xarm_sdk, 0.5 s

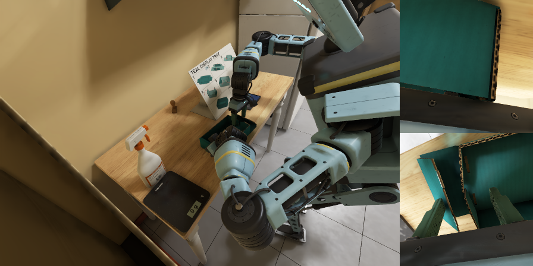R 420 -11 62, 0 2 -100, 34 94 2, 70. L 506 191 26, 63 -21 -74, 31 95 -1, 10. Base. Camera 247 677 658, 37 -62 -69, -90 -41 -12
right.set_servo_cartesian([420.3, -11.0, 61.9, 178.8, -0.3, 160.3])
right.set_gripper_position(540)
left.set_servo_cartesian([505.9, 190.6, 26.0, -179.4, 41.9, 162.4])
left.set_gripper_position(76)
base.move(0.0, 0.0, 0.0)

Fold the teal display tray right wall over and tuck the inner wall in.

right.set_servo_cartesian([394.3, -99.8, 79.7, 177.0, -0.3, 160.4])
right.set_gripper_position(93)
left.set_servo_cartesian([508.1, 190.0, 16.0, -179.4, 42.9, 162.9])
left.set_gripper_position(56)
base.move(0.1, -0.1, 0.0)
